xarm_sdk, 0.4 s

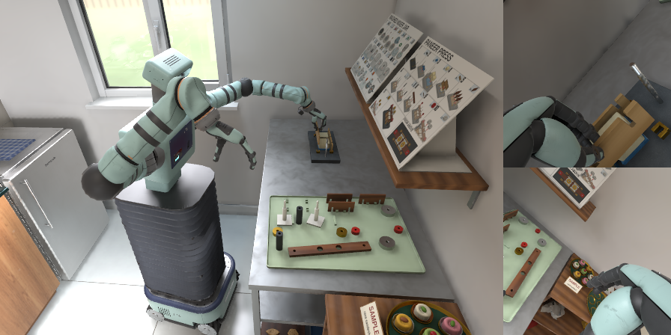R 456 -326 436, 0 0 -100, 100 0 0, 81, tips 13 -10 103, 18 89 104, 3 90 105. L 596 492 121, 0 2 -100, -98 -19 0, 1, tips 13 -31 104, 19 -45 105, 5 -44 105. Base. Camera 706 -945 874, -26 78 -57, 96 29 -4
right.set_servo_cartesian([455.5, -326.3, 436.1, -179.8, 0.1, 90.0])
right.set_gripper_position(850)
right.move_thumb(12.6, -10.3, 103.3)
right.move_index(17.8, 89.0, 104.3)
right.move_middle(3.4, 89.6, 105.3)
left.set_servo_cartesian([596.4, 492.4, 121.5, -179.9, 1.0, -79.3])
left.set_gripper_position(7)
left.move_thumb(12.7, -31.1, 103.9)
left.move_index(18.9, -44.5, 104.8)
left.move_middle(4.9, -44.2, 105.5)
base.move(0.0, 0.0, 0.0)

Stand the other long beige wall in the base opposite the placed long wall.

right.set_servo_cartesian([455.6, -326.4, 436.0, -179.8, 0.0, 90.0])
left.set_servo_cartesian([596.6, 491.0, 110.3, -179.6, 2.8, -80.0])
left.set_gripper_position(0)
left.move_thumb(14.4, -49.6, 96.2)
left.move_index(17.9, -37.1, 101.6)
left.move_middle(4.4, -34.4, 100.1)
